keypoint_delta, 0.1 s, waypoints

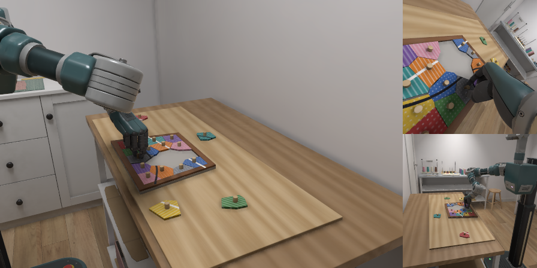R -193 421 884, 1 100 -2, 79 -2 -62, 2, tips 15 34 125, 16 60 126, 6 44 69, -10 41 62, -21 40 55. Base. Camera 460, 0 38 93, 100 1 0

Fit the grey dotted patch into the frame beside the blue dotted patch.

R501498500495500503502500497t500496500i499503500m500500501r500499501l500500500 B500500500
